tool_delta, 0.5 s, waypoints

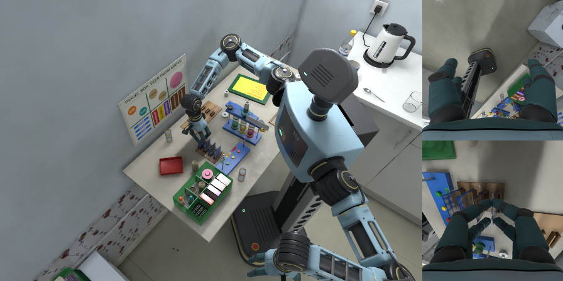R -30 1115 789, 19 97 -14, -76 24 60, 0, tips 18 -9 131, 19 7 132, -19 10 131, -19 -11 131. L 192 871 158, 0 100 1, -99 0 11, 112, tips 19 66 131, 19 -66 131, -19 -66 131, -19 66 131. Base. Camera 1190, 1 82 57, 100 -1 0

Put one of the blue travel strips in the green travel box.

R500495482t500504498i500492496m500490497r500510497 L500500500 B500500500
